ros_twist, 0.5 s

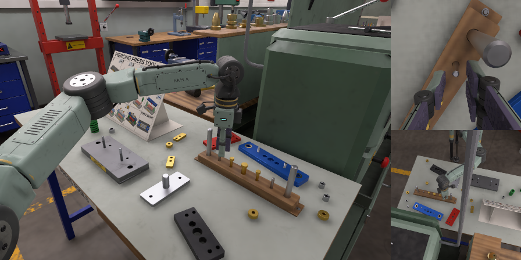R 822 -20 75, 0 0 -100, 87 50 0, 24. Base. Camera 287 -396 485, 65 60 -47, 69 -73 2

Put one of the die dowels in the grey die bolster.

twist: {linear: {x: 0.000, y: 0.000, z: -0.031}, angular: {x: 0.00, y: 0.00, z: 0.00}}
gripper: {position: 0.024}
cmd_vel: {linear: {x: 0.000, y: 0.000}, angular: {z: 0.000}}
